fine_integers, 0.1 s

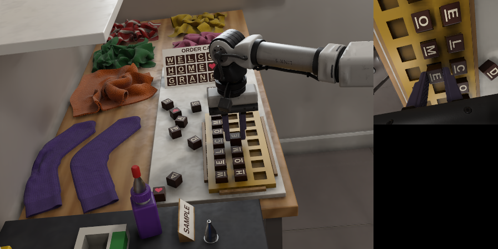R 646 248 53, 0 0 -100, 98 21 0, 25. Camera 485 1137 671, 25 -81 -54, -97 -22 -12
64641,24811,5254,-19687,-24476,-51,2528

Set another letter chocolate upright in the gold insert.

64643,24809,4454,-19685,-24476,-50,2244
